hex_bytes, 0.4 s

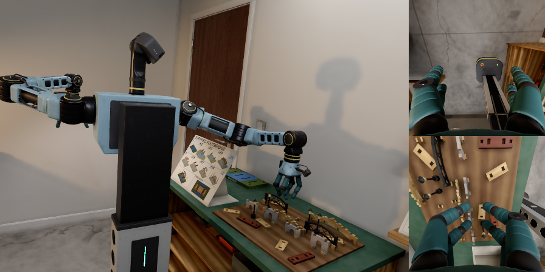R 360 391 1036, 0 100 0, -87 0 -49, 20, tips 19 -18 131, 19 18 131, -19 17 131, -19 -17 131. L -646 258 1397, 0 100 0, 88 0 48, 112, tips 19 66 131, 19 -66 131, -19 -66 131, -19 66 131. Base. Camera 567, 2 18 98, 100 -9 0

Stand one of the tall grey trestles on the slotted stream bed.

8108058A87EF8057ABD20800800800800800800800800800800800800800800800800800800000800800800800800800800800800800800800800800800
